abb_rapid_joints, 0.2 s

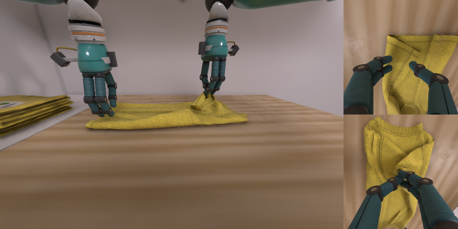R joints 109 52 -69 87 92 -94 -140, 564 -121 86, -1 0 -100, -95 -32 1, 0, tips 0 -5 145, 12 3 147, -12 5 147. L joints 102 68 -69 118 -97 86 79, 485 171 55, 14 2 -99, 99 10 14, 36, tips 0 27 146, 12 -26 147, -12 -26 147. Torso joints 373. Base. Head 0 22. Camera 187 0 152, 93 0 -38, 0 -100 0
T_ROB_R: MoveAbsJ [109.4,52.3,-68.9,86.8,91.7,-93.9,-139.7], vmax, fine, tool0;
T_ROB_R: g_MoveTo 0.0;
T_ROB_R: Set_thumb [0.0,-4.5,145.5];
T_ROB_R: Set_index [11.5,2.6,146.8];
T_ROB_R: Set_middle [-11.5,4.6,147.3];
T_ROB_L: MoveAbsJ [101.7,68.4,-69.0,118.0,-97.2,86.5,78.9], vmax, fine, tool0;
T_ROB_L: g_MoveTo 35.6;
T_ROB_L: Set_thumb [0.0,26.8,145.7];
T_ROB_L: Set_index [11.5,-25.9,146.5];
T_ROB_L: Set_middle [-11.5,-25.8,146.7];
Set_torso [372.6];
Set_base [0.0,0.0,0.0];
Set_head [0.0,22.1];

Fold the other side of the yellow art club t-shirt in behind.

T_ROB_R: MoveAbsJ [109.1,51.9,-69.1,86.2,91.4,-93.5,-140.1], vmax, fine, tool0;
T_ROB_R: Set_thumb [0.0,20.5,129.5];
T_ROB_R: Set_index [11.5,-17.5,135.8];
T_ROB_R: Set_middle [-11.5,-16.9,135.9];
T_ROB_L: MoveAbsJ [101.8,67.8,-69.0,116.3,-97.2,86.5,77.7], vmax, fine, tool0;
T_ROB_L: g_MoveTo 35.9;
T_ROB_L: Set_thumb [0.0,27.6,145.6];
T_ROB_L: Set_index [11.5,-26.0,146.5];
T_ROB_L: Set_middle [-11.5,-26.0,146.7];
Set_base [-0.1,0.0,0.0];
Set_head [-0.1,22.2];
